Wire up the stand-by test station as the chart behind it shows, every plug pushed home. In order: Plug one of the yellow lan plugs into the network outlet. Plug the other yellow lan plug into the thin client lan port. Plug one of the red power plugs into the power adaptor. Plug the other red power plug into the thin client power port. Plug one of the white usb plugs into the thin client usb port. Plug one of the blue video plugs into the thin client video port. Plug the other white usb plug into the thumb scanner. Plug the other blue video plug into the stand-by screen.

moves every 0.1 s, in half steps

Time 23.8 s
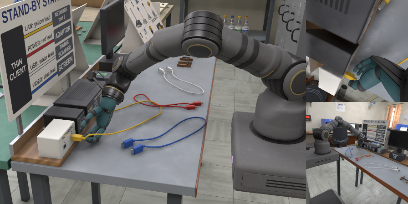C525 R455623470445509417510599504026t512522604i518559605m503561605e527553456

R556450550515490501500i500499500m501499500
R551458547529482502500m500497501e520470491
R548466549539474503500e517480483
R543474548544472503500m500498500
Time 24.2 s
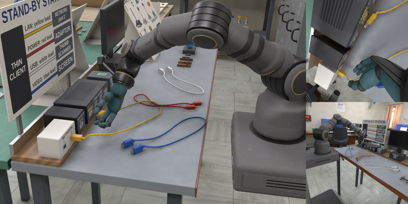C525 R464617478452521415507598520025t512521605i518558605m503559606e530548456

R541478553544472503500
R536480557544472505500
R533484560546470504500
R530486564546470504500
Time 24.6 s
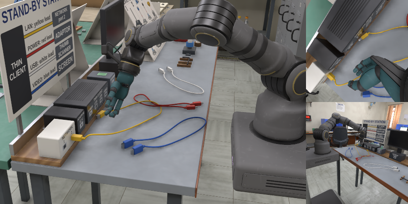C525 R470614486464541416500590543024t512521605i518558605m503558605e532546454

R527488569546472504500e500502494
R525490574546472503500e496506495
R521492580546472503500e493510498
R519492582546472504500e492508503
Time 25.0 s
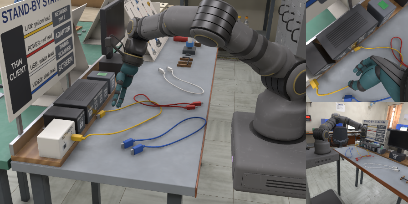C525 R474614498475560424490577563024t512521605i518558605m503558605e532546453

R518494583546472504500e493508505
R517496581544472505500e494508502
R515498577546472504500
R516500573546472504500
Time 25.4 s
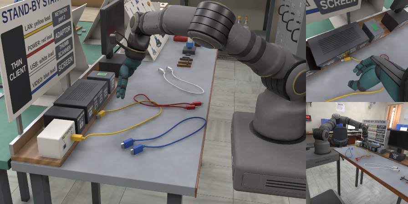C525 R477614511484576437478559578024t512521605i518558605m503558605e531547453

R516504569546472504500
R516506562546472504500
R515508558546472503500
R514508555546472504500e500508483
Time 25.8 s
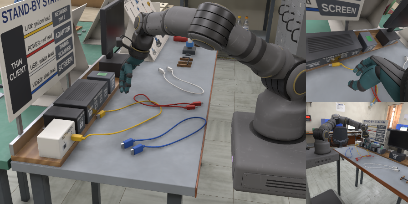C525 R479615521490589456464538585024t512521605i518558605m503558605e531548452

R514512550546472504500e501510480
R512516545546472504500
R509522535546472504500
R507530530544472503500
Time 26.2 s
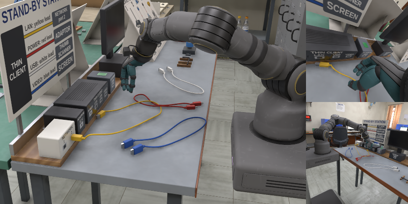C525 R481618528493597478450516585024t512521605i518558605m503558605e531549449

R501538519539476503500
R495542510533480503500
R495534504522488503500
hold
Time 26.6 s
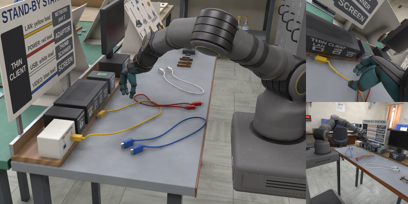C525 R480624531493600493441501581024t512521605i518558605m503558605e532550447

hold
hold
hold
hold
R484506491t501503500i500499500
